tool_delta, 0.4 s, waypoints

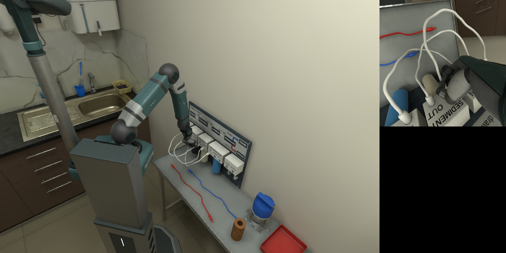R 66 956 1067, 73 68 -8, -53 63 57, 0, tips 18 38 105, 19 53 108, 7 43 66. Base. Camera 1933, 1 59 81, 100 -3 0

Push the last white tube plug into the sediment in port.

R486498509500500500500t504524483i506478482m500501497 B500500500
